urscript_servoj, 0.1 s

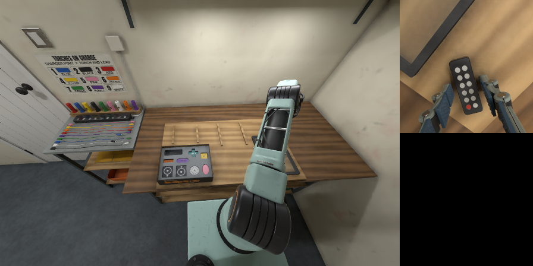R joints 27 73 -22 47 23 64 -9, 582 -393 43, 0 0 -100, 58 82 0, 48. Torso joints 395. Base. Camera -4 129 725, 62 -4 -78, -7 -100 0
servoj([0.4695, 1.2656, -0.3853, 0.8141, 0.4069, 1.1181, -0.1599])
rq_move(167)
set_torso([0.395])
set_base([0.000, 0.000, 0.0000])

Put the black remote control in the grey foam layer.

servoj([0.4702, 1.2665, -0.3851, 0.8124, 0.4069, 1.1189, -0.1600])
rq_move(209)
set_base([0.000, 0.000, 0.0001])
